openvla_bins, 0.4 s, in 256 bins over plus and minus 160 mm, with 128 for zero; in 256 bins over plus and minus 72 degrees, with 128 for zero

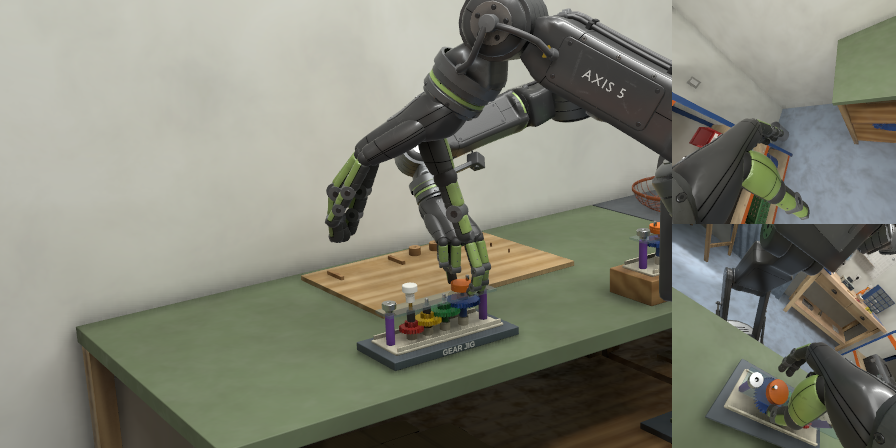R 204 91 1782, 6 96 27, 45 21 -87, 51, tips 15 13 124, 24 79 125, 6 80 125, -10 41 62, -22 40 56. L 66 3 1081, 6 96 27, 94 3 -34, 96, tips 15 12 123, 21 -106 124, 4 -106 125, -13 -107 122, -28 -104 102. Base. Camera 1517, -6 -96 -26

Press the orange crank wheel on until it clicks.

126 113 125 123 129 126 131 128 128 128 128 128 128 128 127 128 128 127 129 128 127 129 128 128 128 128 128 128 255 128 128 128 128 128 128 128 128 128 128 128 128 128 128 128 128 128 128
